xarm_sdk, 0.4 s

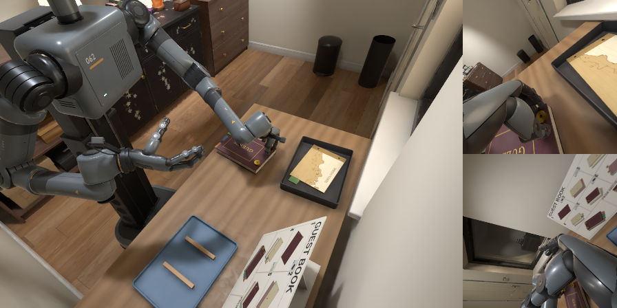R 429 -170 364, 41 89 21, 87 -32 -38, 96, tips 17 -13 122, 29 106 123, 6 107 125, -18 107 121. L 613 148 48, -1 -5 -100, -18 -98 5, 33, tips 16 -22 124, 26 -71 125, 6 -71 125, -13 -40 67. Camera 716 -585 812, -24 64 -73, 95 30 -5
right.set_servo_cartesian([429.5, -170.5, 363.6, -61.3, -64.6, -51.1])
right.set_gripper_position(850)
right.move_thumb(16.8, -12.7, 121.9)
right.move_index(29.1, 106.0, 123.5)
right.move_middle(5.6, 107.0, 124.6)
right.move_ring(-18.0, 106.8, 121.1)
left.set_servo_cartesian([613.1, 148.0, 48.3, 177.0, 0.0, -10.1])
left.set_gripper_position(288)
left.move_thumb(16.4, -22.0, 123.9)
left.move_index(25.7, -71.1, 124.7)
left.move_middle(5.6, -71.0, 124.6)
left.move_ring(-13.1, -39.9, 66.8)

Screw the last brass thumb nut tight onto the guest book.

right.set_servo_cartesian([429.9, -170.7, 363.5, -61.3, -64.6, -51.1])
left.set_servo_cartesian([611.9, 146.3, 46.0, 177.4, -0.3, -9.7])
left.set_gripper_position(165)
left.move_thumb(16.4, -32.0, 123.9)
left.move_index(24.7, -62.1, 124.7)
left.move_middle(5.6, -62.0, 124.6)
left.move_ring(-13.1, -39.9, 66.9)
